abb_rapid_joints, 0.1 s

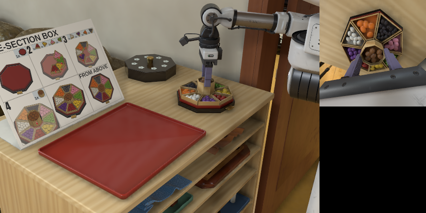R joints 77 93 -83 117 -84 95 -4, 649 -138 81, 0 0 -100, 69 -72 0, 57. Torso joints 615. Base. Camera -80 922 630, 59 -66 -46, -74 -67 1
MoveAbsJ [77.5,93.3,-83.0,117.1,-83.9,94.6,-3.9], vmax, fine, tool0;
g_MoveTo 57.4;
Set_torso [615.3];
Set_base [0.0,0.0,0.0];

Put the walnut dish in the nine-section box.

MoveAbsJ [77.5,92.9,-83.6,117.2,-84.5,94.2,-3.9], vmax, fine, tool0;
g_MoveTo 52.9;
Set_base [-0.2,0.1,0.0];
